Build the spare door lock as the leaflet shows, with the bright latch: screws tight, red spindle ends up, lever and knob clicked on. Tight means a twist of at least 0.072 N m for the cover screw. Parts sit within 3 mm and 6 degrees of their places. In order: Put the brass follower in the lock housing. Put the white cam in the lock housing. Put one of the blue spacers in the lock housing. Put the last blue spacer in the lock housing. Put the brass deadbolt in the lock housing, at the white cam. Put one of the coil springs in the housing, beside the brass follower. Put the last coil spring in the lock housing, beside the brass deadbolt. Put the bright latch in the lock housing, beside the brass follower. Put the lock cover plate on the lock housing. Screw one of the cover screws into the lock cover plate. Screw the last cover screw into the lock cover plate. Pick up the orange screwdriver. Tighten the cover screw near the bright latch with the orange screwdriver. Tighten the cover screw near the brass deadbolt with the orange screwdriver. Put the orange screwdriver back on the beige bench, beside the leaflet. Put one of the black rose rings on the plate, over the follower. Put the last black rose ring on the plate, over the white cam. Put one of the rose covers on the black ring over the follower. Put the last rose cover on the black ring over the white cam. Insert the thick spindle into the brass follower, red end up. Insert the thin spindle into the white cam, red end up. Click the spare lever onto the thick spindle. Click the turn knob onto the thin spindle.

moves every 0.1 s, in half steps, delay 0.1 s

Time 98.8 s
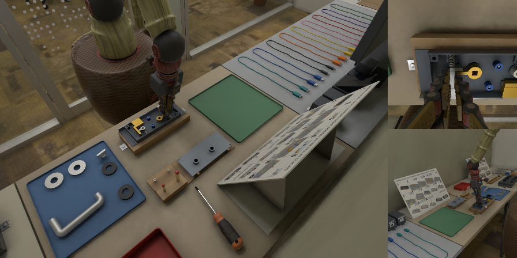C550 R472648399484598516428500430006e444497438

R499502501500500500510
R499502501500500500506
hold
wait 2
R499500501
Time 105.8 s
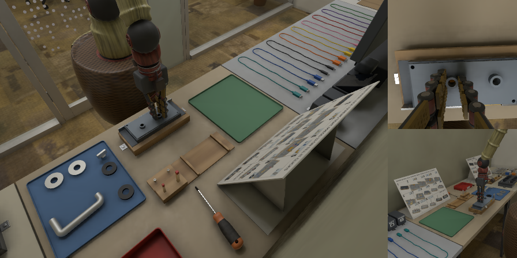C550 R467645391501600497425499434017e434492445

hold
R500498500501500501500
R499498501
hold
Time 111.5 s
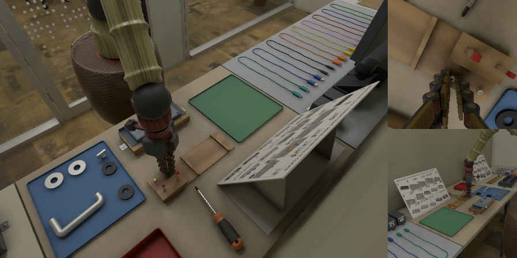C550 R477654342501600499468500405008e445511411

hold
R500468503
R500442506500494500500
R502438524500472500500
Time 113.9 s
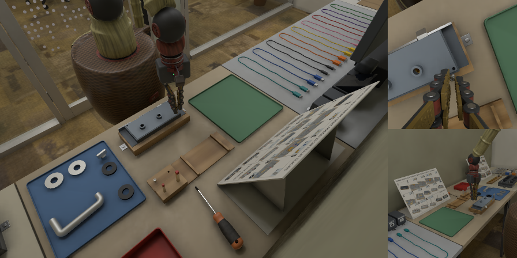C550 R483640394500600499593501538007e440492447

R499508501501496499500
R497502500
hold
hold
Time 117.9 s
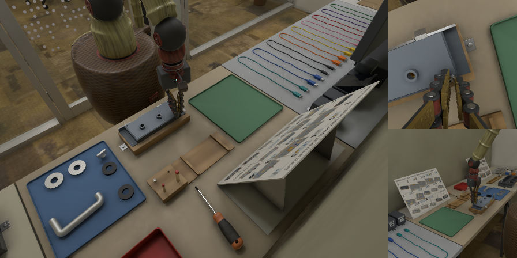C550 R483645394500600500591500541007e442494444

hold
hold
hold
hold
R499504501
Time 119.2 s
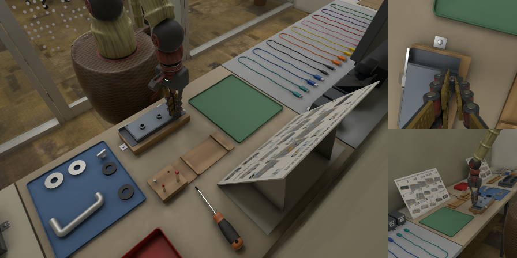C550 R482646395500600499570499429007e441494444

R495502506500620500500
R496502507500620500500
R496502507500620500500
R499502507501620499500
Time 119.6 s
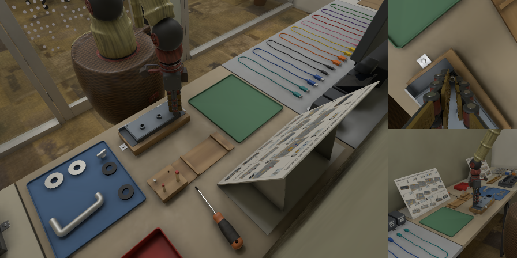C550 R482646396500600499490499400007e441493445

R499502507501620499500
R500502506501620499500
R503502506500620500500
R504502504500622500500
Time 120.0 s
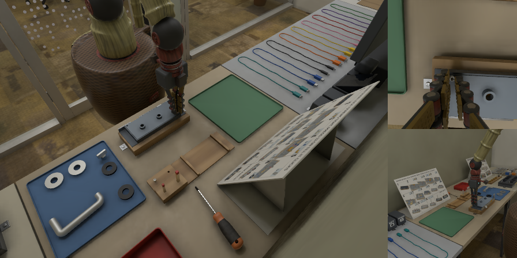C550 R482646397500600499418499443007e441493445

R503502503501622499500
R504502501500620497500
R503502500499620499500
R504502498500620500500
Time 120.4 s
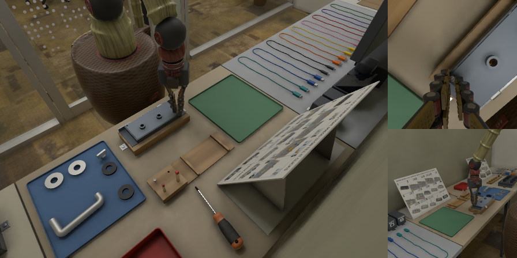C550 R484646398500600499404500527007e442494445

R503502497501620499500
R503502497500620497500
R501502496499620499500
R500502494499620499500
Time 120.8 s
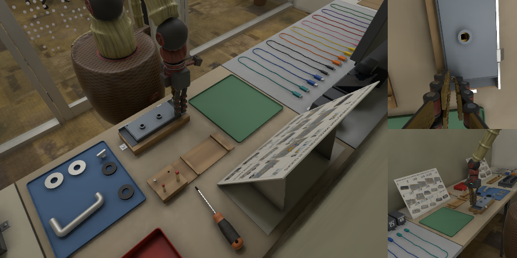C550 R485646397500600500459500591007e443494445

R500502494499620499500
R497500494499620499500
R497498494500612500510
R497498497500572500508
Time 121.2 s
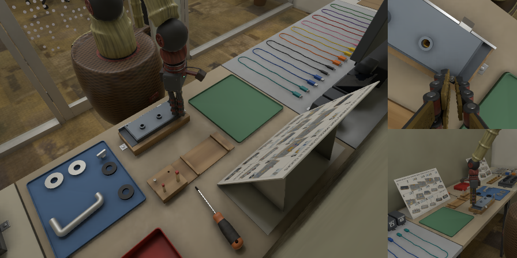C550 R484646395500600500548500588007e443494444

R499498499499528499500
hold
hold
hold
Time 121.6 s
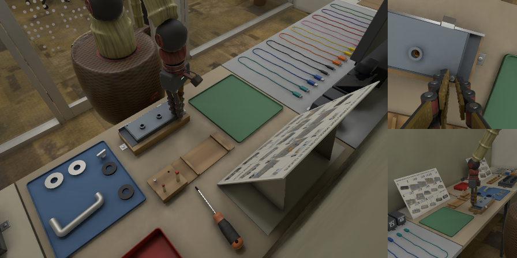C550 R485646395501600499553500585015e443494444

R497498500500492500500
R497496503500452500500
R499496507500408500500
R499496507500384500500
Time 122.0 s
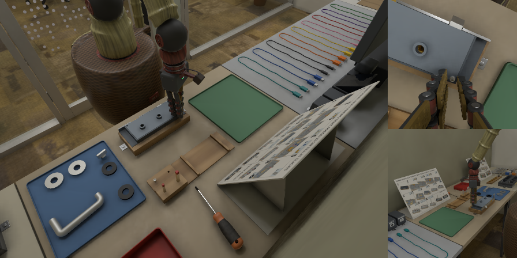C550 R485646396500600500522500598015e442494444

R499496507500380500500
R496496507500382500500
R496498507500382500500
R495498506500380500500
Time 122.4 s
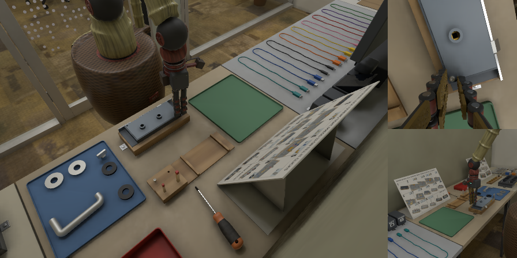C550 R484646397500600499439501579015e442494445

R493498505500380500500
R492498503500380500500
R490498502500382500500
R492498500500382500500
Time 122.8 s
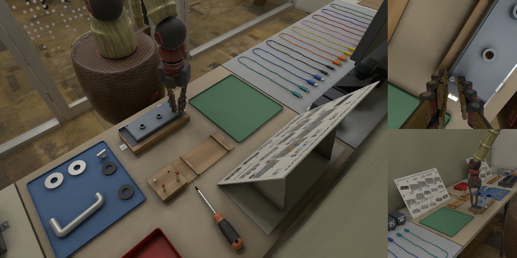C550 R483646398500600499400500504015e441493446

R492496500500380500500
R493496499500380500500
R493496496500382500500
R494498495499382501500
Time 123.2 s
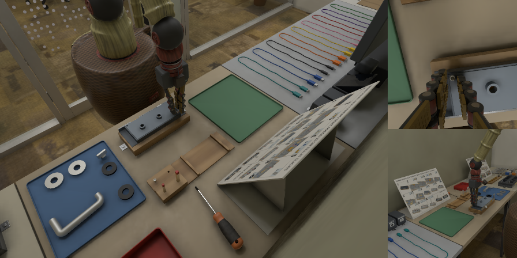C550 R482646397501600500433500426015e441493445

R495498493499380501500
R497498494500380500500
R498496496500380500500
R500498494500380500500
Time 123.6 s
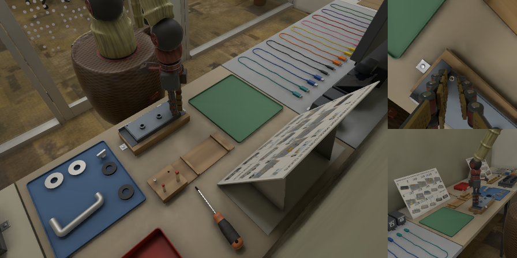C550 R481646396500600500514500401015e441493445

R501498496500382500500
R501498496500382500500
R503496497499380499500
R504496498499380499500
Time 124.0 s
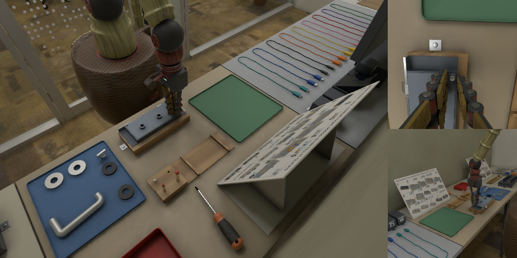C550 R482646395500600500585499448015e441494444

R506498500500380500500
R506500500499382501500
R506502500500390500500
R503502500499430499500
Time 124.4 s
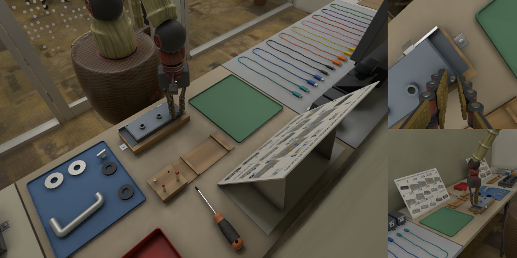C550 R484646395500600500596500529015e443494443

R500502500499472499500
hold
hold
R499498499
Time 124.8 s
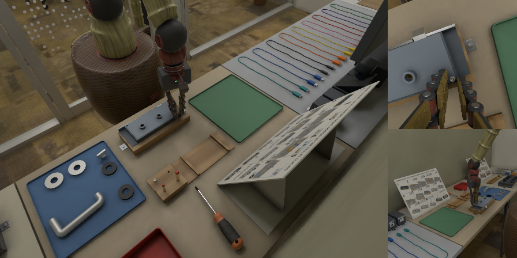C550 R484646395500600499591501541015e443494444

R497496500501502499485
hold
hold
hold
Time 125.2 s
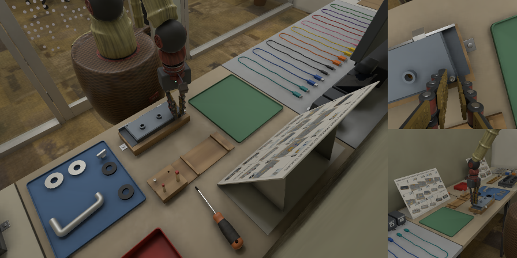C550 R484646395500600500591500541015e442494443

hold
hold
hold
hold
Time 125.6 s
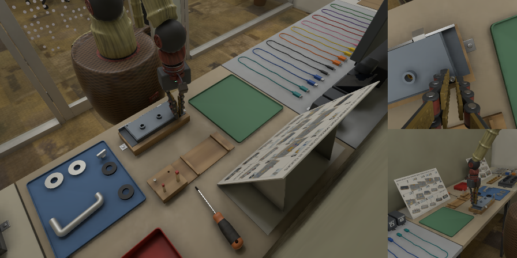C550 R484646395500600500591500541008e442494444

hold
hold
R497496500500508500500
R496496499500548500500
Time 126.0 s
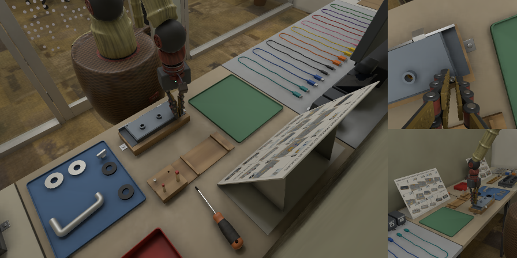C550 R484646395500600500592500539007e442494444

R493496499500592500500
R492496500500614500500
R492496500499618501500
R492496503499620501500
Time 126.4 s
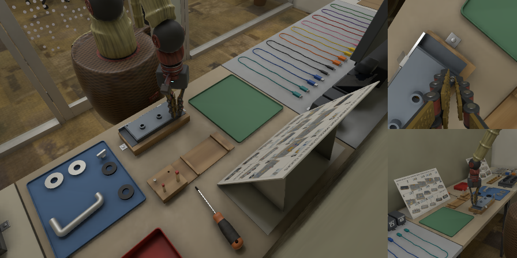C550 R483646395501600500594499465007e442494444

R492498503500620500500
R493498505501620499500
R495498506500618500500
R495498506500618500500
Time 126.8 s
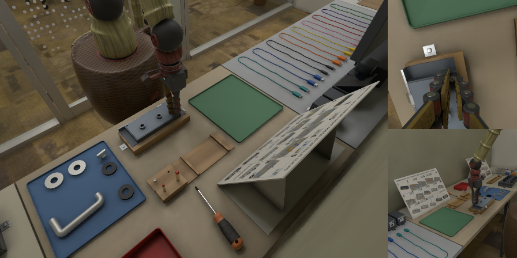C550 R482646396501600499533499406007e441493445

R496498507500620500500
R499498507501620499500
R499498507501620499500
R500498506501620499500
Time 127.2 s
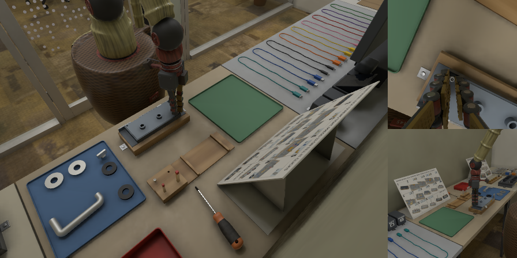C550 R482646397501600499449499414007e441493445

R502498504501618499500
R502498504501618499500
R503498503501620499500
R504498501501620499500
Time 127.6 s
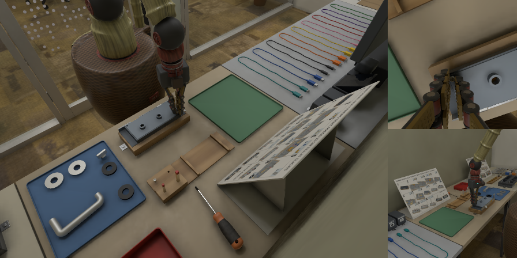C550 R483646397500600499400500495007e441493445

R504498501501620499500
R504498498501620499500
R503498497500618500500
R503498497499618499500
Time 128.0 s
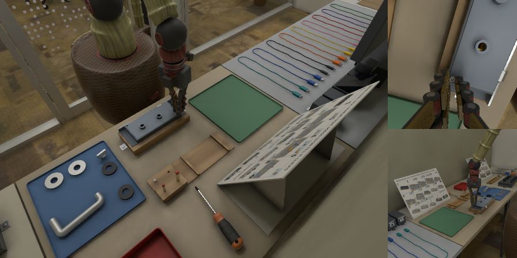C550 R484646397500600500425500566007e442494445

R501498496499620499500
R500498494499620499500
R500498494500618500500
R497496494500618500500
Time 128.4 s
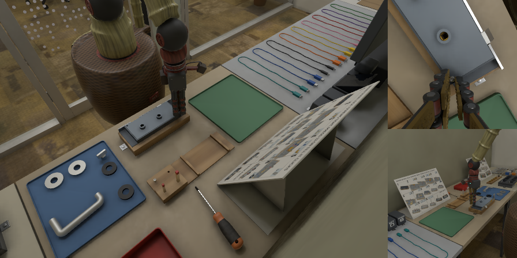C550 R485646396500600500502500600007e443494444

R497496494499612499510
R497494497499572499508
hold
hold
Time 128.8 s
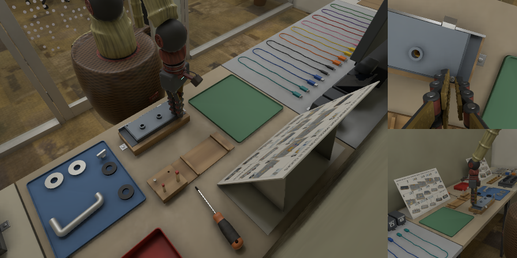C550 R484646395501600499553500585008e442494444

R499496501500500500500
hold
R499498499500492500500
R499496501500450500500
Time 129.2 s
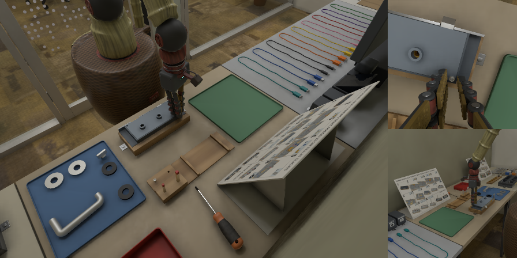C550 R484646395501600499551500586015e443494444

R500496506500408500500
R500496508500386500500
R499498507500380500500
R496498507500380500500
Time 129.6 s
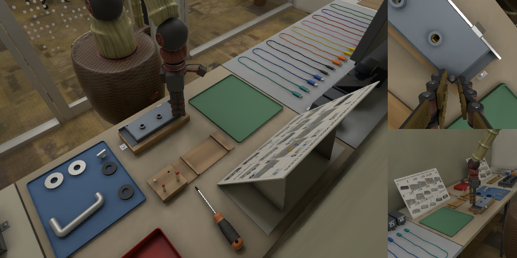C550 R485646396500600500478500598015e443494444

R495498506500380500500
R495496506500382500500
R493498505500382500500
R492498503500380500500
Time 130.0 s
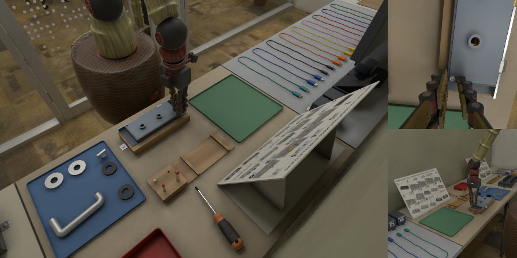C550 R484646397500600499411501546015e442493445

R492498503500380500500
R492496500500380500500
R492496500500382500500
R491498498500382500500
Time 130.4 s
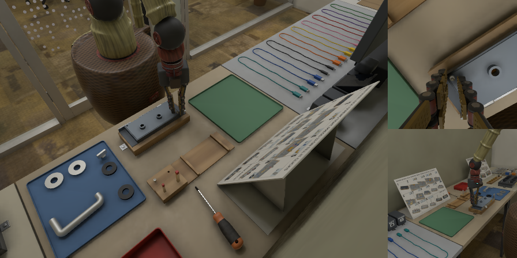C550 R482646398501600499408500461015e441493446

R493498496500380500500
R494498495500380500500
R497496494500380500500
R497496494499382501500
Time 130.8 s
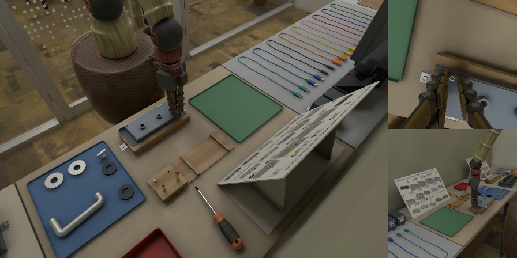C550 R482646396500600500482500402015e441493445

R497498494497382500500
R500498494500380500500
R501498496500380500500
R504496496500380500500
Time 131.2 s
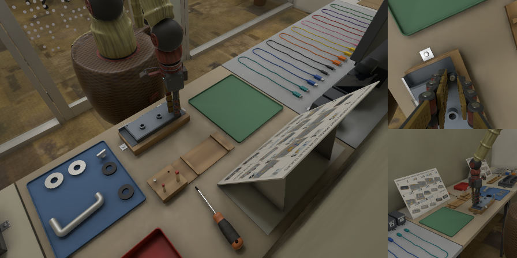C550 R482646395500600500555500416015e441493444

R503498497500382500500
R504496498500382500500
R503498500499380499500
R504498501499380499500
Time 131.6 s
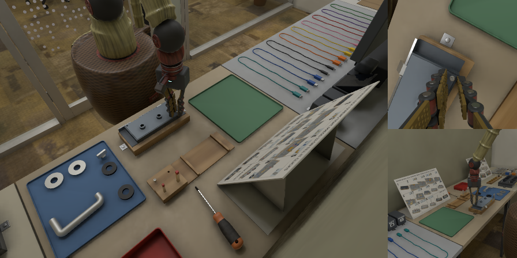C550 R483646394500600500599500489015e442494444

R504498501500390500485
R503496500500430500500
R500498500500474500500
hold
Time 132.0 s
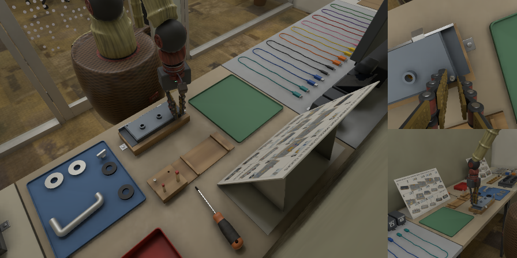C550 R484646394500600500591500541012e442494443

R499498501500500500500
R497496500
hold
hold
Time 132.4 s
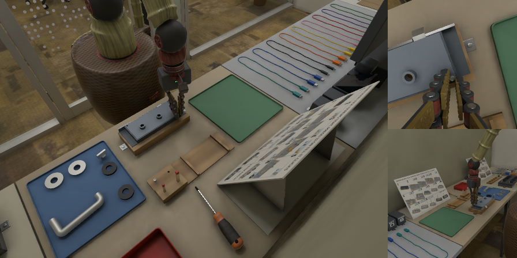C550 R484646394500600500591500541007e443494443

hold
hold
R494496500500548500500
R492496500500598500500
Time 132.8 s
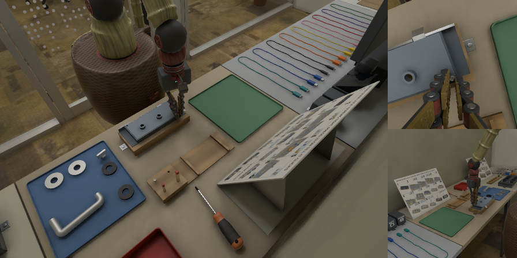C550 R484646394500600500596500529007e442494443

R492496500500618500500
R492496503500618500500
R492496503500618500500
R493496505500618500500
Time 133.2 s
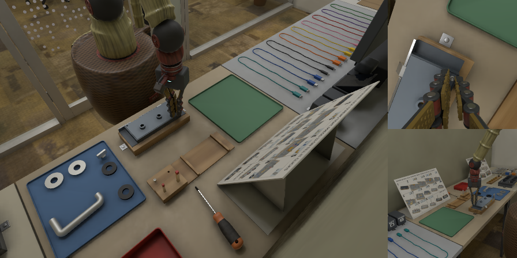C550 R482646395501600499584499445007e441494444

R495496506500620500500
R495496506500620500500
R496496507501620499500
R499496507501618499500
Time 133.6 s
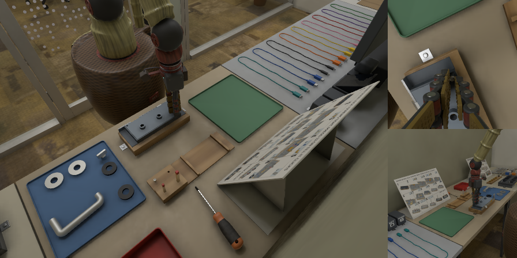C550 R481646396501600499511499401007e441493445

R499496507501618499500
R500496506501620499500
R502496504501620499500
R503496506501620499500
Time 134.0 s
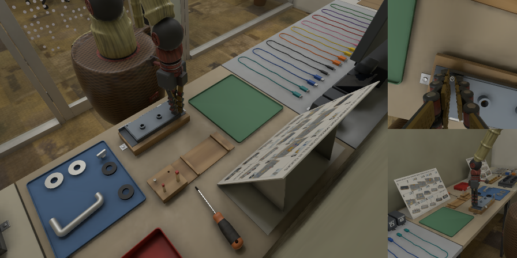C550 R482646397500600499431499427007e441493445

R503496503501620499500
R504496501501618499500
R504496501501618499500
R504496498499620499500
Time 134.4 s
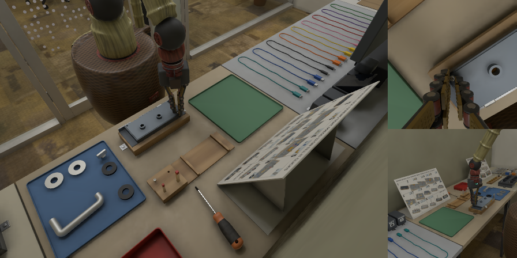C550 R483646398500600500400500506007e442493445

R504496498499620499500
R503496497500620500500
R501496496500620500500
R500496494499620499500
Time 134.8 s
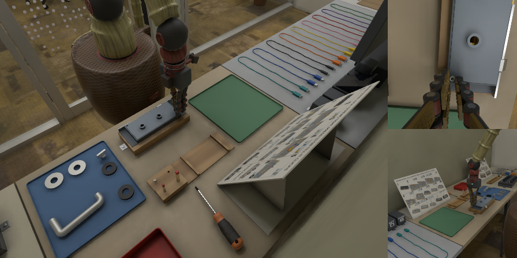C550 R484646397500600500441500581007e443494444

R500496494499618499500
R497496494499618499500
R497496494500620500500
R496494496500612500510
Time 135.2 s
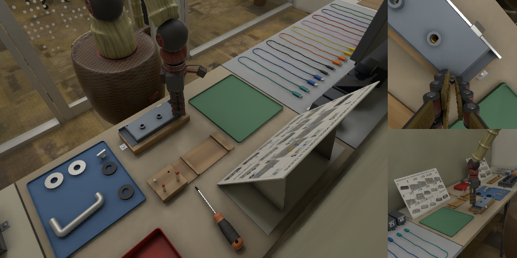C550 R485646396501600500524500597007e443494444

R497494497500570500508
R497494500500526500500
hold
hold
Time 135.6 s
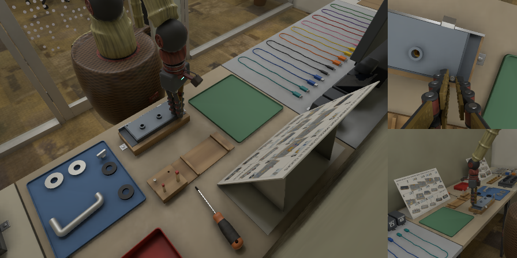C550 R484646395501600500553500585015e443494444

hold
R497498500499492501500
R499498501500452500500
R500496506500408500500
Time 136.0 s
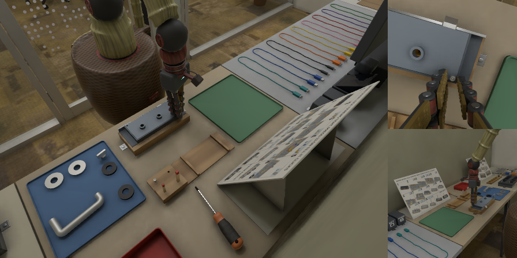C550 R484646395500600500540500591015e443494444

R499496507500386500500
R498496509499380499500
R498498509500380500500
R496498507500382500500
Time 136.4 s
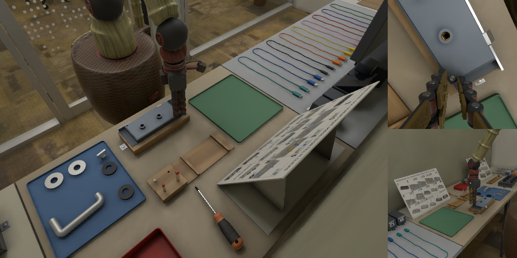C550 R484646397500600499457501590015e442493445

R495498506500382500500
R493496505500380500500
R492496503500380500500
R492498500500380500500
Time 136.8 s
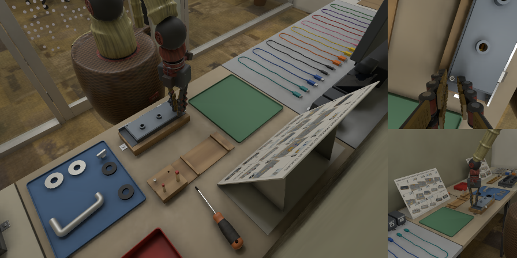C550 R483646398501600499403501525015e442493446

R492498500500382500500
R492498500500382500500
R491496498499380501500
R493498496499380501500
